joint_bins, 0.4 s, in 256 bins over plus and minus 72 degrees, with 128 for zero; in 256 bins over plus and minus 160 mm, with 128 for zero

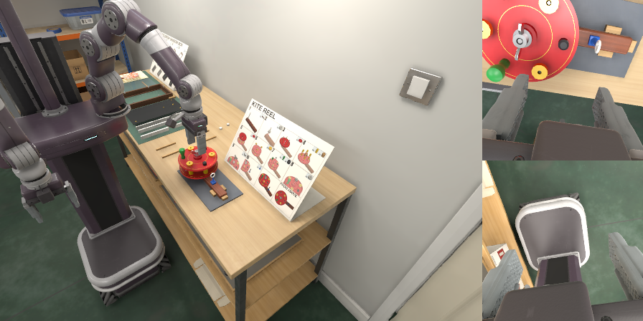R joints -17 18 30 119 0 13 17, 334 -104 100, 0 0 -100, 0 -100 0, 94. L joints 28 16 27 94 1 42 61, 405 369 190, 1 -1 -100, 100 -1 1, 70. Torso joints 725. Base. Camera 1119 36 755, -62 46 -64, 60 80 0

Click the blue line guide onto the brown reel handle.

done
